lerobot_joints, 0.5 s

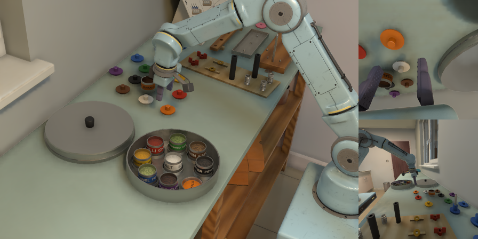R joints 12 37 19 88 -31 58 -4, 642 2 91, 13 0 -99, 0 100 0, 57. Torso joints 431. Camera 77 1107 920, 33 -73 -59, -89 -44 5
{"j1.pos": 12.0, "j2.pos": 36.8, "j3.pos": 19.1, "j4.pos": 88.3, "j5.pos": -30.9, "j6.pos": 58.5, "j7.pos": -3.6, "grip.pos": 79, "t1.pos": 431.2}

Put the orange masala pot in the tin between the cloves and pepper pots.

{"j1.pos": 15.7, "j2.pos": 50.3, "j3.pos": 19.1, "j4.pos": 61.8, "j5.pos": -35.9, "j6.pos": 70.2, "j7.pos": -17.0, "grip.pos": 79, "t1.pos": 431.9}
